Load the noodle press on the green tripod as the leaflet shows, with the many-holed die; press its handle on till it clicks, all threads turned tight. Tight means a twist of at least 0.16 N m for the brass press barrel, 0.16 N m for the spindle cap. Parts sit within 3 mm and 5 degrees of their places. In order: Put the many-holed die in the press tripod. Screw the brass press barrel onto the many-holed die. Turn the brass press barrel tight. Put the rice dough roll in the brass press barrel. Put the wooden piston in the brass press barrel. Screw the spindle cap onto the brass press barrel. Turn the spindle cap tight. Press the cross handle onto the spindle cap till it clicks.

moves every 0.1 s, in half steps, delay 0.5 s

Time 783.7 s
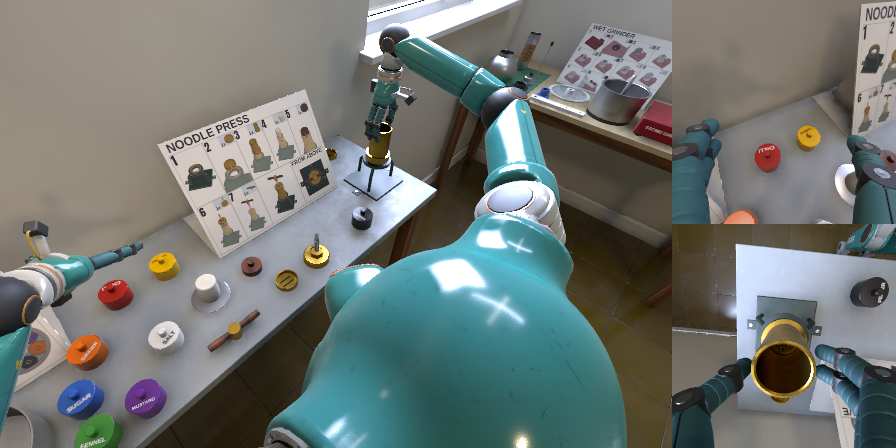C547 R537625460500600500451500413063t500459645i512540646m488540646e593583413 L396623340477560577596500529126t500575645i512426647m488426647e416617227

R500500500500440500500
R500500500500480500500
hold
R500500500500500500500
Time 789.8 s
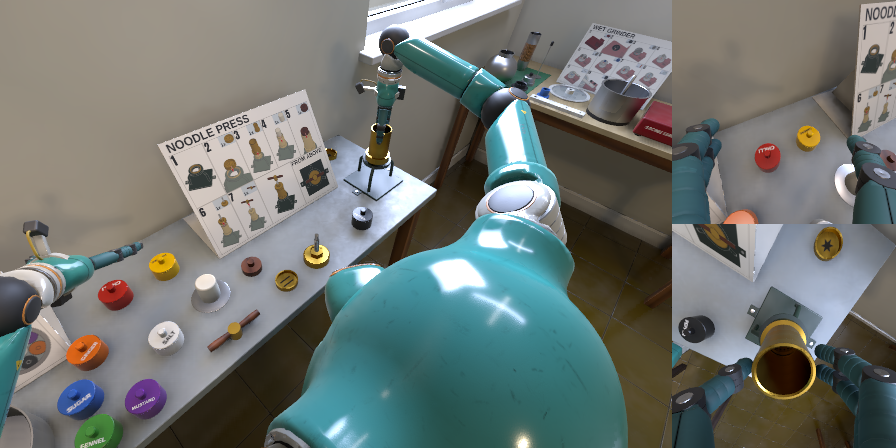C547 R537625460500600500513500599063t500460645i512539647m488540647e593583413 L396623340477560577596500529126t500575645i512426647m488426647e417617227

R500500500500504500500i500495500m500494500
R500500500500506500500t500500501i500495500m500495500
R500500500500506500500t500499500i500495500m500500499
R500500500500506500500t500501500i500499500m500499500
R500500500500512500500t500510498i500495499m500493499
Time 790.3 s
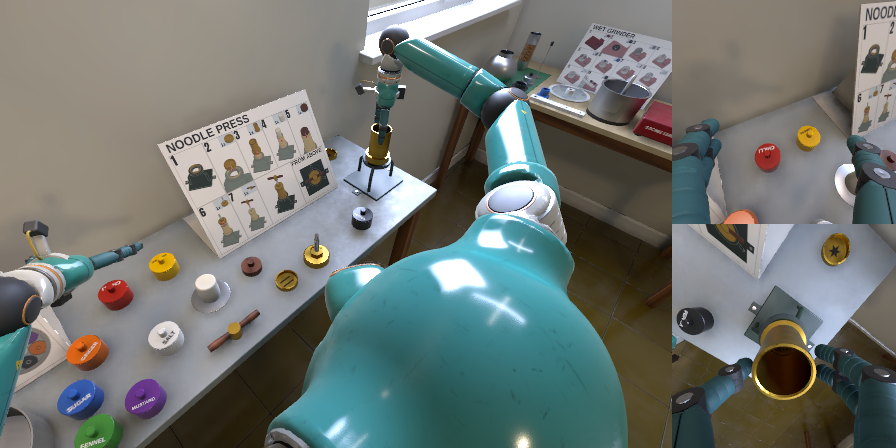C547 R537625460500600500509500600062t500460645i512539647m488539647e593583413 L396623340477560577596500529126t500575645i512426647m488426647e417617227

R500500500500550500500t500518496i500488497m500486497
R500500500502590501500t500523494i500483496m500482496
R500500500502608501500i500483496m500482496
R500500500501612502500t500522495i500482496m500481496e502494501
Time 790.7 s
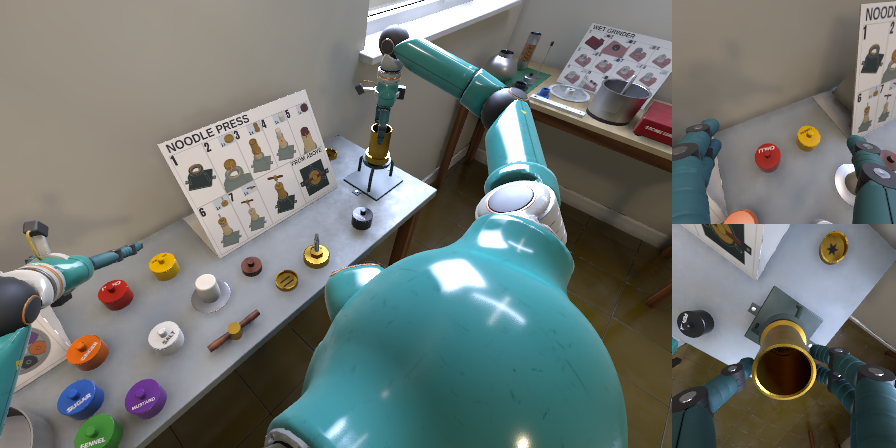C547 R537625460500600500513500599055t500462646i512534647m488534647e593584413 L396623340477560577596500529126t500575645i512426647m488426647e417617227

R501500498501614502500
R501498498502608501500m500480496
R499500498500586500500
R499500498500562500500
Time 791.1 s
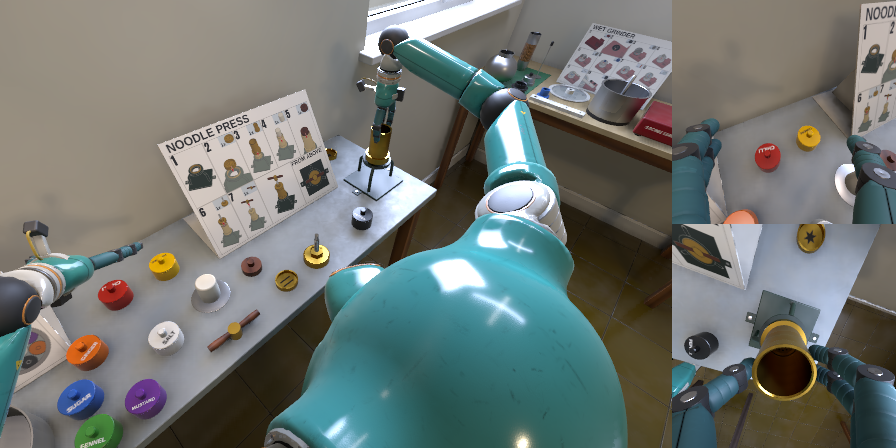C547 R537626460500600500547500588051t500465645i512532646m488533646e592584413 L396623340477560577596500529126t500575645i512426647m488426647e417617227

R499500498500550500500
R499500498499544502500
R499500498499528502500
R497498497500512500500
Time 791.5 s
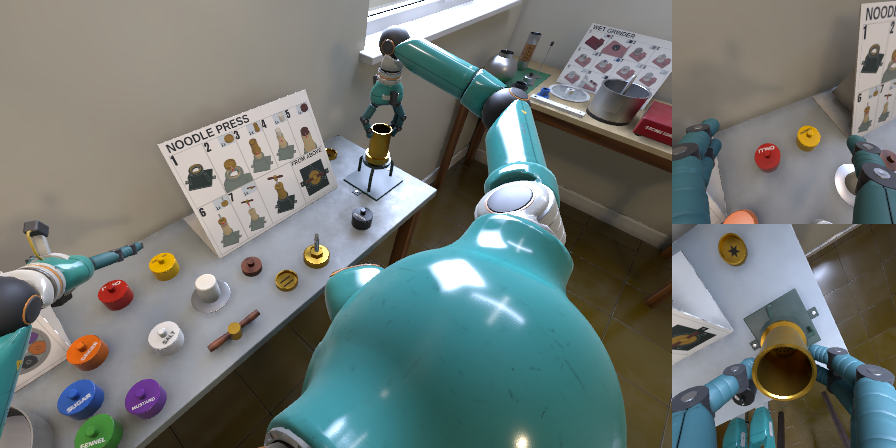C547 R537626460500600501597500525051t500465645i512532646m488533646e593584413 L396623340477560577596500529126t500575645i512426647m488426647e416617227

hold
hold
R501500498500500500500
hold
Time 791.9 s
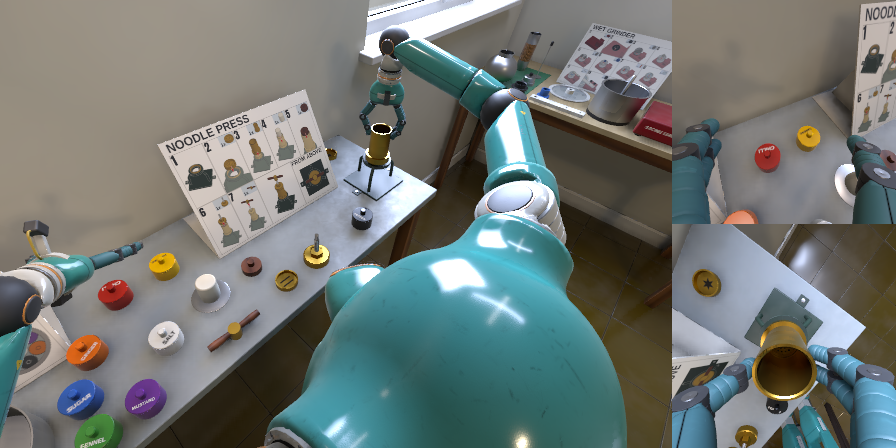C547 R537626460500600500599500485051t500465645i512532646m488533646e593584413 L396623340477560577596500529126t500575645i512426647m488426647e416617227

hold
R498500499
R500500500500500500500
hold
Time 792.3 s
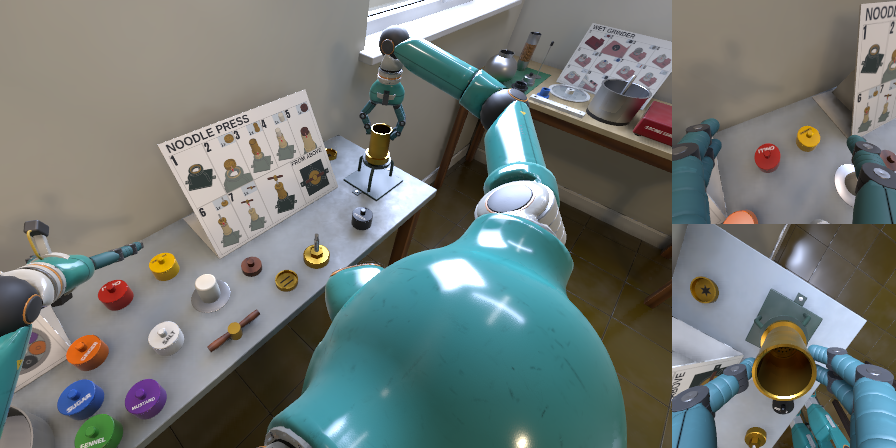C547 R537626460500600500598500481051t500465645i512532646m488534647e593584413 L396623340477560577596500529126t500575645i512426647m488426647e416617227

hold
hold
Rt500521495i500484497m500481496
R499500498500506500500t500510498i500492498m500491498
R497500497500510500500t500499500i500501500m500500501
